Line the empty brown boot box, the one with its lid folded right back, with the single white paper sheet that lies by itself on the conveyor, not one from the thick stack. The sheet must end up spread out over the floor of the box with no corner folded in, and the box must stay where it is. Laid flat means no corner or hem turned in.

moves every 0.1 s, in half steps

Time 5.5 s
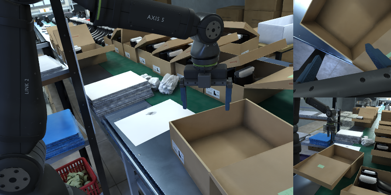C528 R530590391500600500596500471110

R500500500500500500493
R498504516500496500500
R494510539500490500487
R489520567500486500500
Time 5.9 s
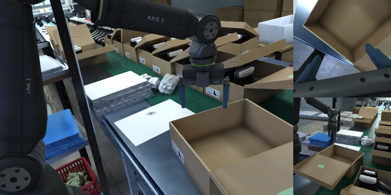C528 R529591396500600500597500476102

R486526584500484500480
R486530598500480500500
R484532604500478500493
R482536602500476500500
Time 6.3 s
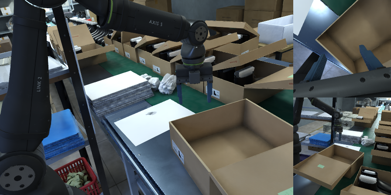C528 R526598416500600499599500490083

R482538602502474500494
R484540604502472500500
R484542602502474500493
R482544604500472500500
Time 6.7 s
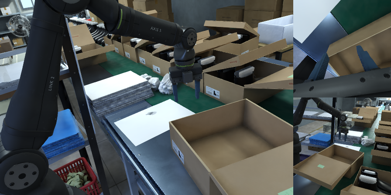C528 R522606438500600500600500509070

R484544598500472500493
R484548600502472500500
R486550600502474500497
R486552598502474500500
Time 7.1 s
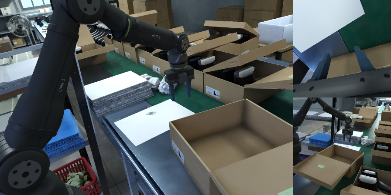C528 R519616458500600500596500528060

R484556598500474500500
R485556590500478500500
R485562592502478500500
R487566588502480500500
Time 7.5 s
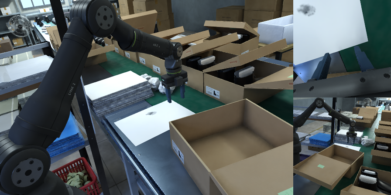C528 R516628478500600500590500544060

R486570584502484500500
R489574573500488500500
R490576561
R494568541502498500500
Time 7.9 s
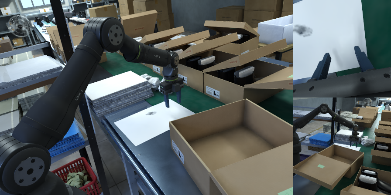C528 R513644492500600499586501551060

R496556522
R499534508
R500514504
hold
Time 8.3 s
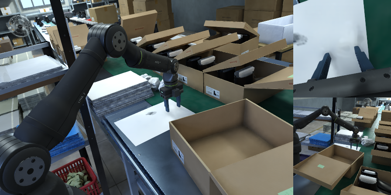C528 R513650494500600500586500551060

R500500500
hold
R498502500
R498506498
R498510498
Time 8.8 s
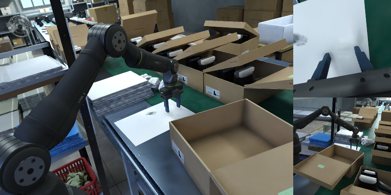C528 R513650494500600500586500551060

R500510498
R500510500
R500510500
R500510500
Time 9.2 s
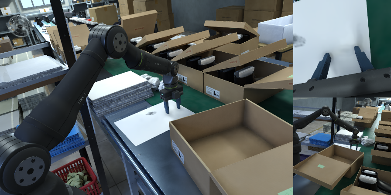C528 R513653494500600500586500551060

R500510500
R500512500
R500500500
hold
hold
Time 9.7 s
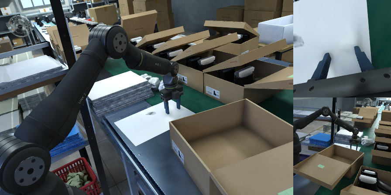C528 R513653494500600500586500551060

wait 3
R500504500
R500506500500498500490
R500504500500498500490
R500504500500500500490
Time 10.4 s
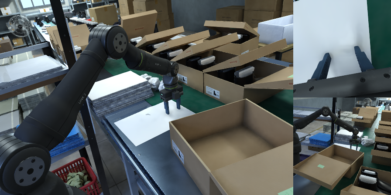C528 R513653494500600500586500551060

hold
R500506500
R500504500500500500490
R500504500500500500490
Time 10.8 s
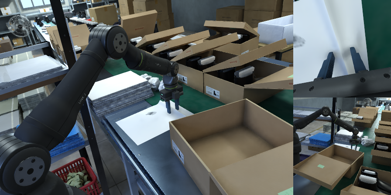C528 R513653494500600500586500551040

R500504500500500500490
R500506500500500500490
R500504500500500500490
R500504500500500500490
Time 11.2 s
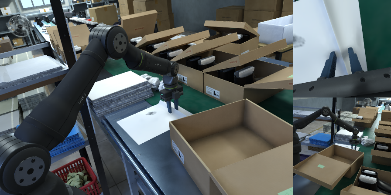C528 R513653494500600500586500551030

R500504498500500500490
R500506498500500500490
R500504500500500500490
R500504500500500500490
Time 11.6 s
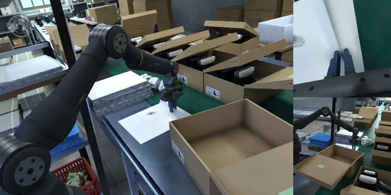C528 R513653494500600500586500551010

R500504500500500500494
R500506500500500500495
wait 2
R498502498
R495488494
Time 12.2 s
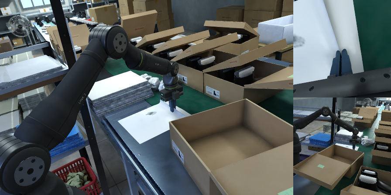C528 R513653494500600500586500551002

R493466491
R491440487
R486422483
R482408482
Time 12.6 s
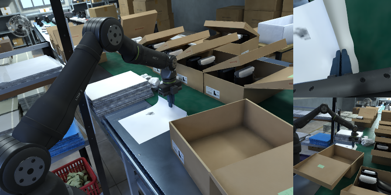C528 R511642491500600500586500551002

R480396478
R479388476
R481390476
R479388476
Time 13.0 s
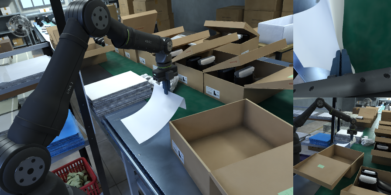C528 R507620486500600501586500551002

R479388476
R479388476
R479388476
R479388476498502500500
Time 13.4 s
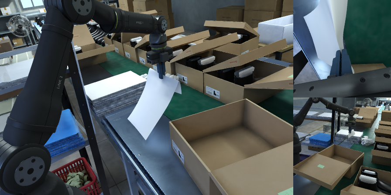C528 R503597481500600500586500551002

R481390476498504500500
R481392474500506500500
R483390470500506500500
R488396461500506502500
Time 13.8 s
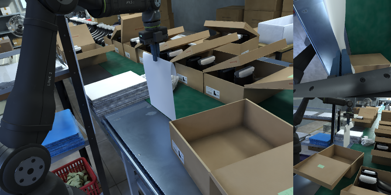C528 R499574476501600500588499548002

R495400448498508502500
R503410431498508500500
R512422418500510500500
R521442407500510500500
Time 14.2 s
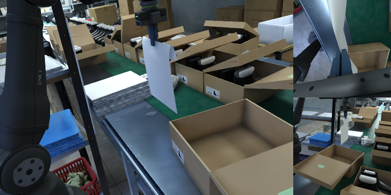C528 R499555462500600500591500542002

R530458400500508500500
R536476396498508500500
R541488391498510500500
R542498395498508500500
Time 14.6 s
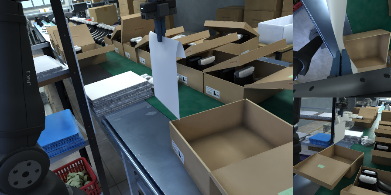C528 R506549441500600500593500536002

R543500393500508500500
R542502395500506500500
R543502393498506500500
R543502393498504500500
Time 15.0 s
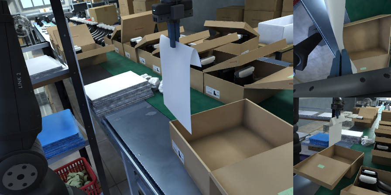C528 R515549419500600500595500532002

R542502397
R537502406
R534502418
R524502439
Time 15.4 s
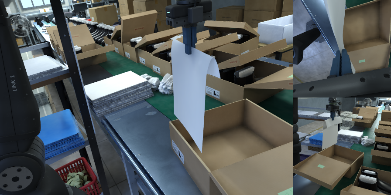C528 R523549399500600500595500531002

R518502456
R510500477
hold
hold
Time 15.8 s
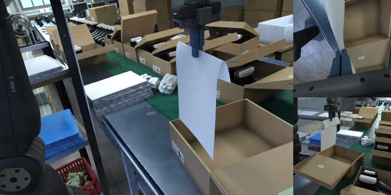C528 R526550393500600500595500531002

R500500500500502500500
hold
hold
hold
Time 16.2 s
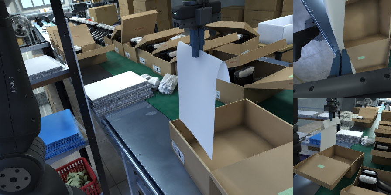C528 R526550393500600500595500530002

hold
R496524500
R492550499
R490572497
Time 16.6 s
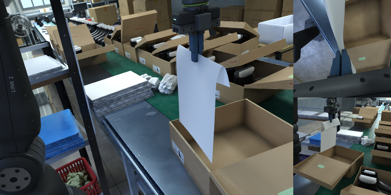C528 R525555393500600500595500530002

R488582497
R490594497
R494596499
R506592501
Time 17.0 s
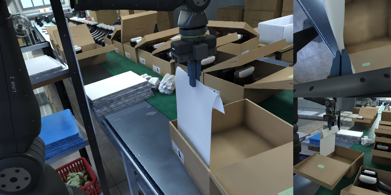C528 R523573393500600500595500530002

R519582506
R533570511
R542560514
R550558515
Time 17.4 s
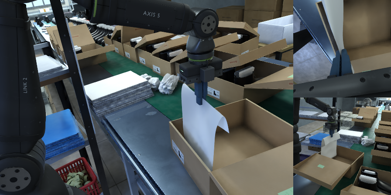C528 R529589395499600500595501530002

R550554515
R548556515
R548558515
R546558513
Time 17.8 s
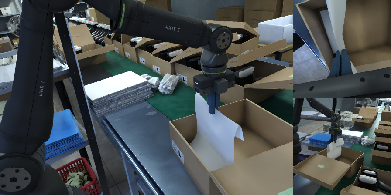C528 R539600398499600500595501530002

R546560513
R544558514
R544562516
R544562514
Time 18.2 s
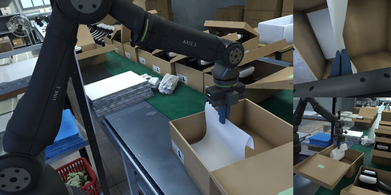C528 R548613401499600500595501530002

R546560513
R546558513
R544560516
R542558514
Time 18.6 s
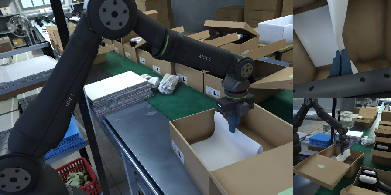C528 R558625404499600500595501530002

R539556512
R533546511
R525534508
R515520505
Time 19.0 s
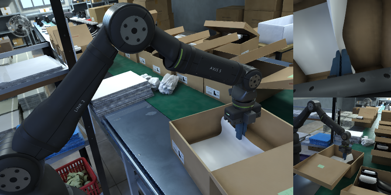C528 R565635406499600500595501530002

R506506501
hold
hold
hold
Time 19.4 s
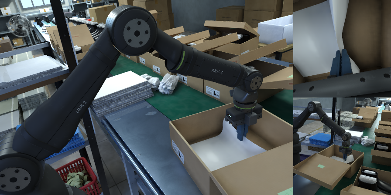C528 R565636406500600500595500530002

R500498500500500500540
R500496500500500500540
R500494500500500500540
R500490500500500500540
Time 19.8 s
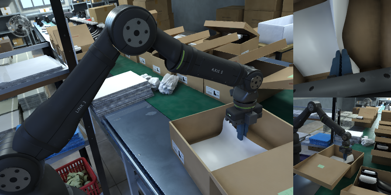C528 R565635406500600500595500530012

R500480500500500500540
R500466500500500500536
R500450500
R500434500
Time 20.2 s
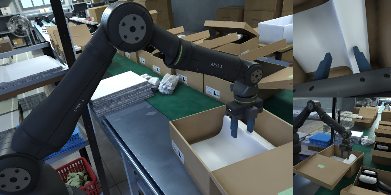C528 R565629406500600500595500530065

R500418500
R500408500
R500406500
R500402500
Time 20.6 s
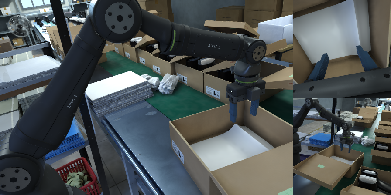C528 R565611406500600500595500530070

R500406500
R500414500
R500426500
R500442500
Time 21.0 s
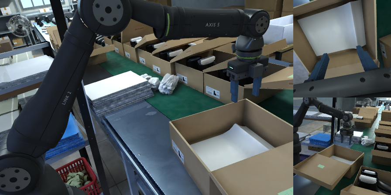C528 R565593406500600500595500530070

R500468500
hold
hold
hold
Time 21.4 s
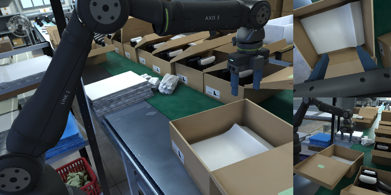C528 R565588406500600500595500530070

hold
hold
hold
hold
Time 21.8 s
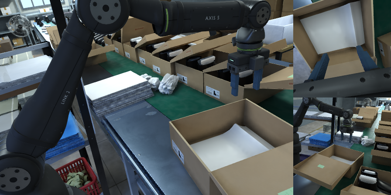C528 R565589406500600500595500530070

hold
hold
hold
hold
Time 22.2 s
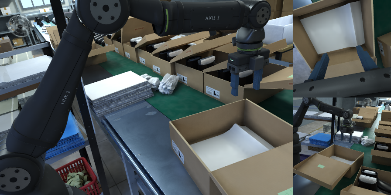C528 R565589406500600500595500530070

done
